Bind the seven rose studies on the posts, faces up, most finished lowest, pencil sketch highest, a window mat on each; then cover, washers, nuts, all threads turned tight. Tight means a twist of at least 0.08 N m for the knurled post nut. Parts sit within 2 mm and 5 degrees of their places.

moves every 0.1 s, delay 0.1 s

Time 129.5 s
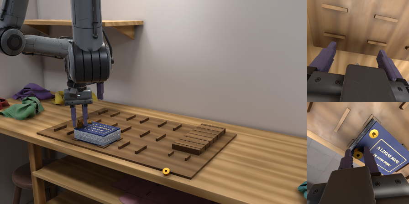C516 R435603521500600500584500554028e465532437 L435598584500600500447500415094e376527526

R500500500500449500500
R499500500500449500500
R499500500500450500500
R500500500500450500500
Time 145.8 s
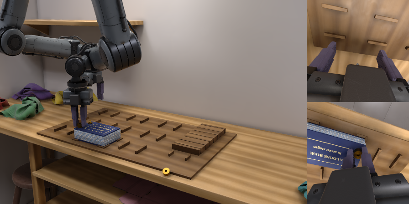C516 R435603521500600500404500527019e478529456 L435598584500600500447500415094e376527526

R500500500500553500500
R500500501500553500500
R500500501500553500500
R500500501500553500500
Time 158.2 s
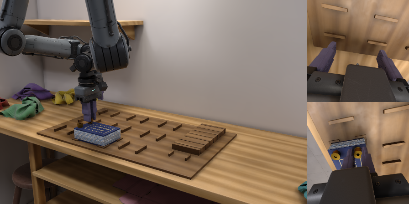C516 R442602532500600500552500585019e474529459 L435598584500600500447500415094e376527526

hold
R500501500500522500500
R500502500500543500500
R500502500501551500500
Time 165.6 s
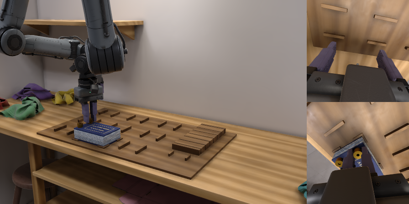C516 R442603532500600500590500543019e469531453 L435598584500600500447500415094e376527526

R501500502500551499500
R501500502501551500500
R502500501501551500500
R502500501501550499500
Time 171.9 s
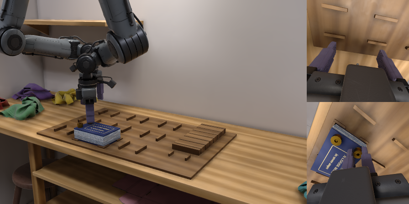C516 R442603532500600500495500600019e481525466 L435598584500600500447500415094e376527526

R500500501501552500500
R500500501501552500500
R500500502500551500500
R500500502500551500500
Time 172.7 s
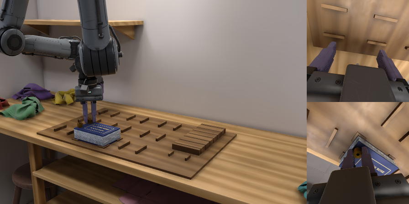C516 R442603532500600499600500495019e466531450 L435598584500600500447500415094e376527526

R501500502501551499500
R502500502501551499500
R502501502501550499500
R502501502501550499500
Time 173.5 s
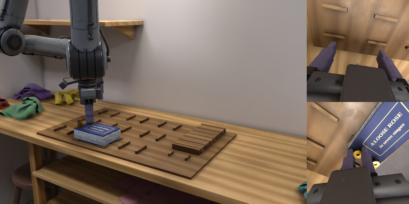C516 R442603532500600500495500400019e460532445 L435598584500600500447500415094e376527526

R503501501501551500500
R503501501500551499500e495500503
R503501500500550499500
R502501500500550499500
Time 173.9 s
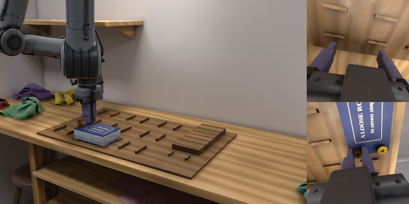C516 R442603532500600500426500433019e456532446 L435598584500600500447500415094e376527525

R502501500500551499500
R502501500500551500500
R502501499500547500510
R501501499500529499509
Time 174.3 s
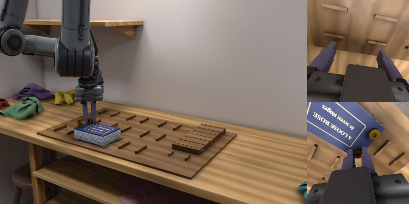C516 R442603532500600500400500494019e450531449 L435598584500600500447500415094e376527526

R501501499500510499500
hold
hold
R500500500500499500500
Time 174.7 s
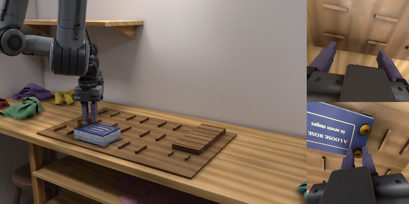C516 R443603532500600500401500512028e449531450 L435598584500600500447500415094e376527526

R499499501500496500500
R500499501500478500500
R500500500500458500500
R500500500500450500500
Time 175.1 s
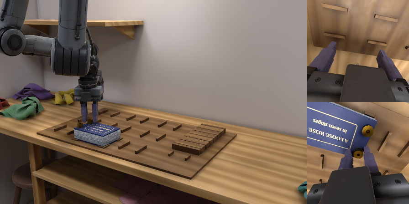C516 R442603532501600500402501479028e452531448 L435598584500600500447500415094e376527525

R500500500500449500500
R500500500500449500500
R500500500499449501500
R500500500499449501500
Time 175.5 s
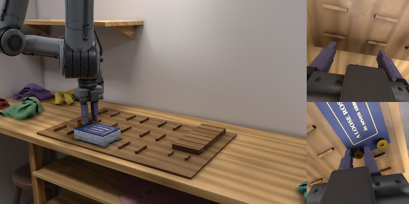C516 R442603532501600500446500416028e458532446 L435598584500600500447500415094e376527525

R500500500500449500500
R500500500500449500500
R500499501500450501500
R500499501500450501500
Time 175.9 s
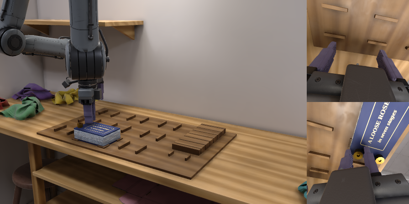C516 R442603532501600500511500401028e461532445 L435598584500600500447500415094e376527525

R500500499500450500500e509499503
R500500499500449500500
R501500500499449500500
R500500501499450501500
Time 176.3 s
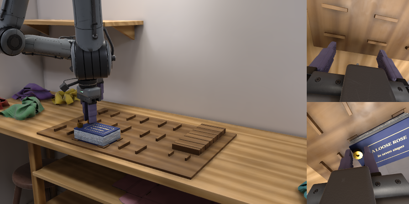C516 R443603532501600500584499445028e465532447 L435598584500600500447500415094e376527526

R499500501499450501500
R500500500500449500500
R500500500500449500500
R500500500499449500500e511497516
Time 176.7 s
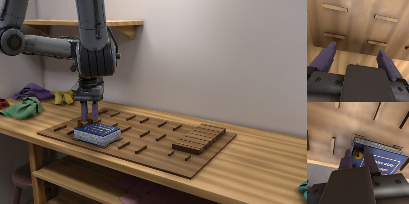C516 R442603532501600500598499520028e468531451 L435598584500600500447500415094e376527526

R500500501499449500500
R501500500500450500500
R500500499500450501500
R499499500499449500500
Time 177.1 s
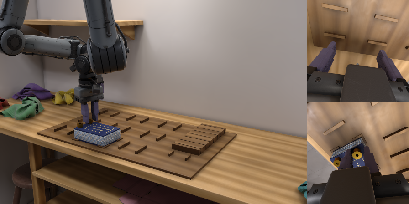C516 R442603532500600501563499578028e475529459 L435598584500600500447500415094e376527526

R499499501499449500500
R500500501499450500500
R501500500499450500500
R500500500500450500500
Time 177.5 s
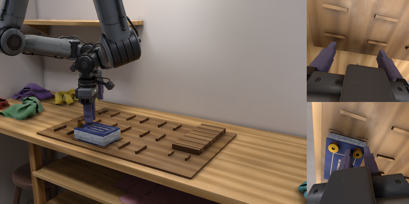C516 R442602532501600500480500598028e483524469 L435598584500600500447500415094e376527526

R500500500500453500483
R500500500499470501500
R500500500499489501500
R500500499500498500500
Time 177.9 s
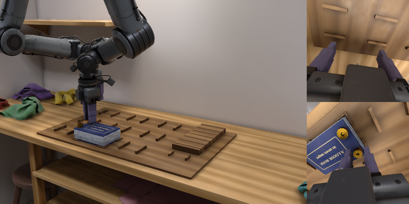C516 R443602532500600500438500578019e488520474 L435598584500600500447500415094e376527526

hold
R500500499500500500500
hold
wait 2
R500500500500522500500
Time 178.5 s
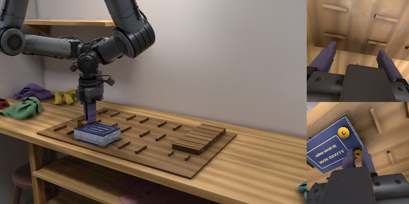C516 R442602532500600500438500578019e489520474 L435598584500600500447500415094e376527526

R500500500500544500500
R499500499500551500500
R499500500500551500500
R499500500500551500500
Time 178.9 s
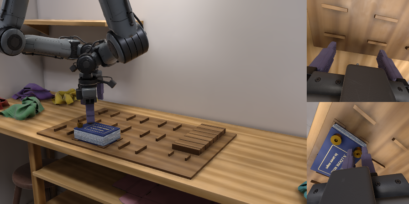C516 R443602532500600500504500600019e481525466 L435598584500600500447500415094e376527526

R499500500501552500500
R499500500501552500500
R500500501500552500500
R500500501500551500500
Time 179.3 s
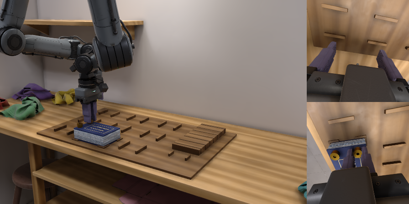C516 R442602532500600499574500567019e472530457 L435598584500600500447500415094e376527526

R500500501501551500500
R500501501501552500500
R501501502501551500500
R501501502501551500500
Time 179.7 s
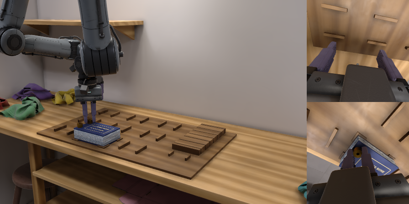C516 R442602531500600500600500495019e467531449 L435598584500600500447500415094e376527526

R501501502500551500500
R502501502500551500500
R502501502501552499500
R502501501501551499500
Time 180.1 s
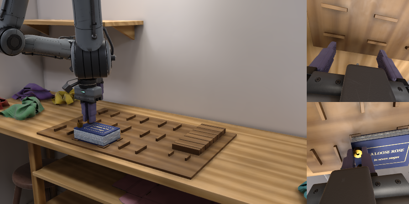C516 R441602532500600499567499426019e463532446 L435598584500600500447500415094e376527526

R503501501501551500500
R503501501501551499500
R503501501500551499500
R503501501500551500500
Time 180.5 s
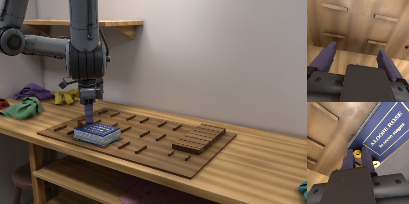C516 R441603532500600500505500400019e460532445 L435598584500600500447500415094e376527526

R503501500500551499500e496500501
R503501500500551499500
R503501500500551499500
R502501500500551499500
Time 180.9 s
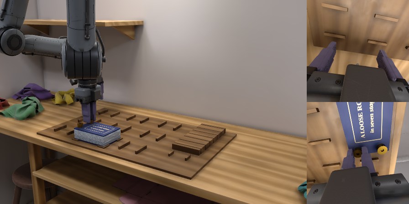C516 R442603532500600500426500433019e456532446 L435598584500600500447500415094e376527526

R502501500500551500500
R502501499500551500500
R501501499500547499510e489498506
R501501499500529500509
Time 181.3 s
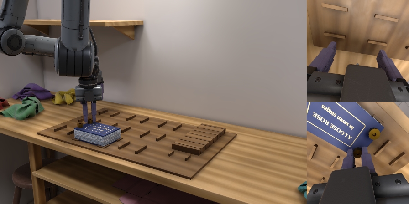C516 R442603532500600500400500495019e451531449 L435598584500600500447500415094e376527526

R501501499500510500500
hold
hold
hold
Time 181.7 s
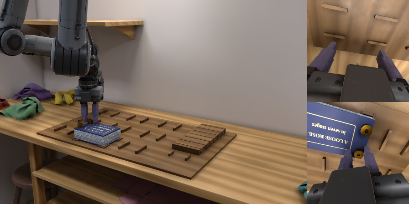C516 R443603532500600500401500512028e450531449 L435598584500600500447500415094e376527526

R499499500500496500500
R499500500500478500500
R500500501500459500500
R500500500500450500500
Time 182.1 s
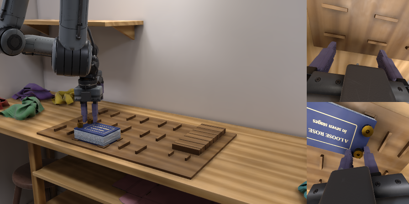C516 R442603532500600500402500480028e453531448 L435598584500600500447500415094e376527526

R500500500500448500500
R500500500500449500500
R500500500500450501500
R500500499499449501500
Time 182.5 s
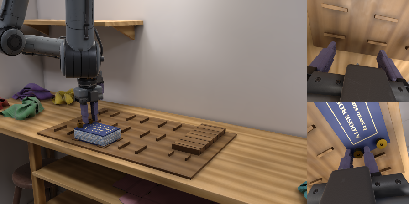C516 R442603532501600500446500416028e458532446 L435598584500600500447500415094e376527526

R500500499500449500500
R500500501500449500500
R500500500500450500500
R500500500500450501500
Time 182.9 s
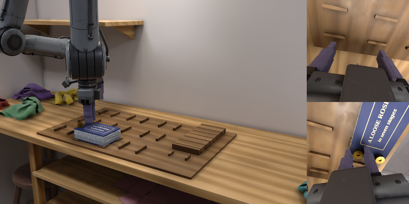C516 R442603532501600500521500402028e462532445 L435598584500600500447500415094e376527526

R500500500499449501500
R500500500499449500500
R500500500500450500500
R500500500500450500500e509499509
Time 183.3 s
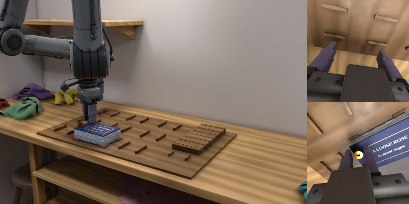C516 R442603532501600500578499438028e464532447 L435598584500600500447500415094e376527526

R500500500500450500500
R501500501499449500500
R500500500499449500500
R500499501500450501500
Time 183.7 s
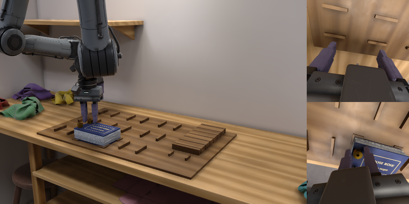C516 R442603532501600500598499521028e469531452 L435598584500600500447500415094e376527526

R500500500499450501500e512496518
R500500500499450500500
R500500500500449500500
R500500500500449500500
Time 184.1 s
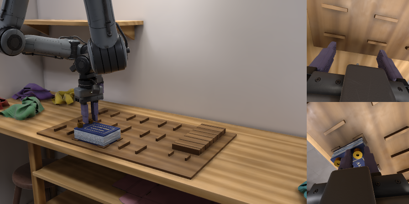C516 R442603532500600500563499578028e475529460 L435598584500600500447500415094e376527526

R501500500499453500483
R500500500499470500500
R499500500500489500500
hold
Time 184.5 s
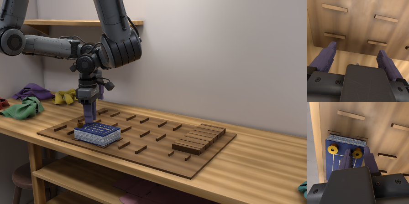C516 R442603532500600500511500599028e481526465 L435598584500600500447500415094e376527526

hold
hold
hold
hold
R500500501500522500500
